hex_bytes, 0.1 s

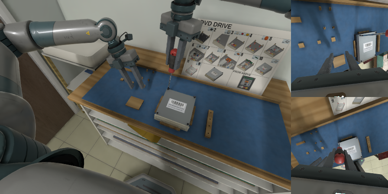R 109 307 428, 1 100 -2, 63 -2 -77, 33. L -42 432 430, 37 92 -16, 84 -40 -38, 50. Camera 510, 0 77 64, 100 0 0

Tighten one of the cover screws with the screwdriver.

80380580380781F54ED278008008008008008009B8
